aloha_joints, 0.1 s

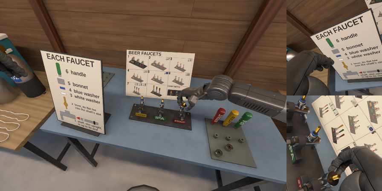R joints 59 72 -70 116 61 -54 29, 439 -290 127, -2 -2 -100, 94 35 -2, 29, tips 14 25 124, 24 69 125, 6 68 124, -10 43 56, -22 42 51. L joints 88 61 -36 128 86 -115 57, 341 269 423, 0 0 -100, -100 0 0, 96, tips 15 12 123, 21 -106 124, 4 -106 125, -13 -107 122, -28 -104 102. Torso joints 386. Base. Head -9 45. Camera 70 -14 620, 69 -11 -71, -16 -99 0
[1.535, 1.069, -0.634, 2.225, 1.506, -2.003, 0.997, 1.00, 0.015, 0.012, 0.123, 0.021, -0.106, 0.124, 0.004, -0.106, 0.125, -0.013, -0.107, 0.122, -0.028, -0.104, 0.102, 1.035, 1.253, -1.220, 2.026, 1.061, -0.935, 0.501, 0.30, 0.014, 0.025, 0.124, 0.024, 0.069, 0.125, 0.006, 0.068, 0.124, -0.010, 0.043, 0.056, -0.022, 0.042, 0.051, 0.386, 0.000, 0.000, 0.000, -0.163, 0.794]

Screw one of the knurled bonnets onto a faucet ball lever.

[1.540, 1.066, -0.634, 2.223, 1.508, -2.007, 0.997, 1.00, 0.015, 0.012, 0.123, 0.021, -0.106, 0.124, 0.004, -0.106, 0.125, -0.013, -0.107, 0.122, -0.028, -0.104, 0.102, 1.095, 1.258, -1.265, 1.895, 1.473, -0.845, -0.135, 0.29, 0.014, 0.025, 0.124, 0.024, 0.068, 0.125, 0.006, 0.067, 0.124, -0.010, 0.043, 0.056, -0.021, 0.041, 0.051, 0.385, 0.000, 0.000, 0.000, -0.164, 0.794]
